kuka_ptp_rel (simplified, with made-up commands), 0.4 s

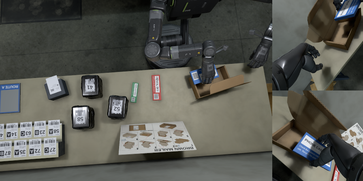R joints 87 18 -73 103 52 -94 68, 496 16 152, 0 -1 -100, 99 17 -1, 82, tips 15 -1 125, 21 95 126, 4 96 125, -12 95 121, -28 93 107. L joints 61 76 -44 121 74 -66 17, 457 310 155, 13 4 -99, -90 42 -10, 30, tips 15 -25 124, 21 -69 125, 4 -70 125, -13 -70 122, -27 -71 109. Torso joints 266. Base. Camera 723 -453 1339, -15 2 -99, 14 99 0

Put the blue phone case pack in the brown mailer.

R: PTP_REL {A1 -1.21, A2 -10.71, A3 -3.36, A4 -14.49, A5 -4.24, A6 5.40, A7 -1.22}
R: GRIP(67.0)
L: PTP_REL {A1 0.12, A2 0.05, A3 0.00, A4 -0.20, A5 0.44, A6 -0.31, A7 -0.33}
